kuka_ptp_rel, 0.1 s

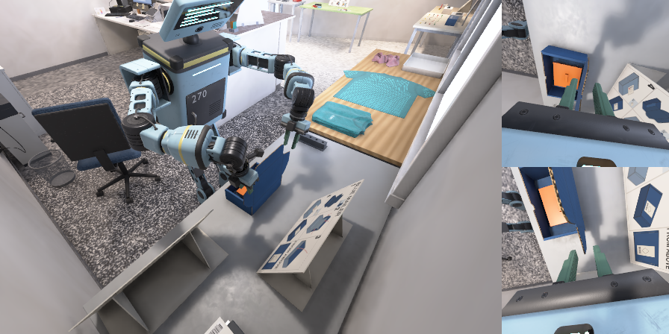R joints 103 41 -93 68 104 -83 -64, 579 -290 232, 0 23 -97, 100 -1 -1, 30. L joints 103 10 -90 60 100 -80 -42, 574 18 238, -1 -24 -97, 100 -1 -1, 30. Torso joints 497. Base. Camera 929 -694 860, -45 56 -70, 78 62 -1

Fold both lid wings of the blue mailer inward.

R: PTP_REL {A1 -0.70, A2 -0.11, A3 -0.01, A4 0.36, A5 -0.34, A6 0.71, A7 0.34}
L: PTP_REL {A1 -0.80, A2 -0.39, A3 -0.22, A4 -0.27, A5 -0.73, A6 0.94, A7 0.47}
